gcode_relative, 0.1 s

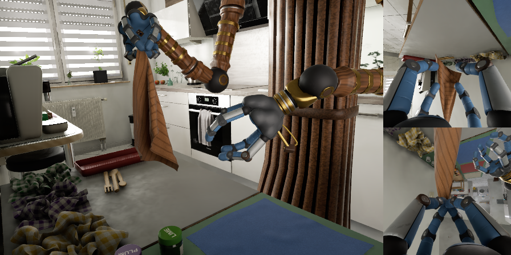R 664 -37 1159, 35 79 -50, -50 61 62, 7, tips 0 -14 177, 6 -2 174, 1 13 175, -10 2 175. L 548 126 903, 55 -64 -54, 29 75 -60, 65, tips 0 42 179, 42 0 179, 0 -42 179, -42 0 179. Base. Camera 1007 630 1100, -58 -79 -22, -80 60 -5

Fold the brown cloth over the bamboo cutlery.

T1 G91 G1 X-0.2 Y-0.7 Z0.0 A0.0 B-0.1 C0.9 S0.0
T2 G91 G1 X1.2 Y-0.2 Z-0.3 A-0.2 B-0.3 C-0.5 S64.7
